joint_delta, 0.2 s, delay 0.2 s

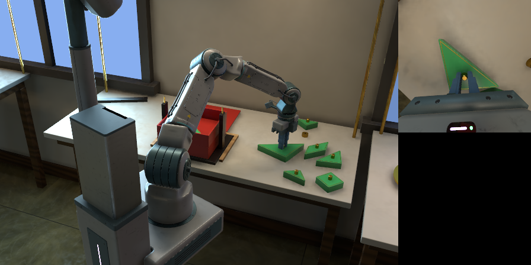R joints -24 58 -49 83 47 61 59, 654 -47 41, 0 0 -100, 100 -6 0, 14. Torso joints 419. Base. Camera -669 -735 939, 66 56 -50, 65 -76 0

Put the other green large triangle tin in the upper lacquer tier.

R497489494499492510504486 B500500500
